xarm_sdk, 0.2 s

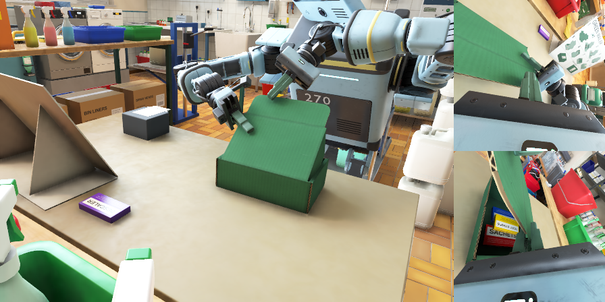R 578 -84 137, 39 86 -33, 59 4 81, 8. L 501 -63 220, 67 -35 -65, 6 -85 52, 0. Base. Camera 1285 276 415, -79 -47 -39, -53 85 5
right.set_servo_cartesian([578.2, -84.3, 137.0, 112.2, -29.1, 144.4])
right.set_gripper_position(60)
left.set_servo_cartesian([501.0, -63.0, 220.1, 141.4, -33.1, 27.8])
left.set_gripper_position(0)
base.move(0.0, 0.0, 0.0)

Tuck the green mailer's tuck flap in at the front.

right.set_servo_cartesian([578.3, -83.9, 136.1, 112.1, -29.6, 144.4])
right.set_gripper_position(34)
left.set_servo_cartesian([486.3, -66.1, 191.1, 141.0, -33.1, 27.8])
base.move(-0.1, 0.0, 0.0)
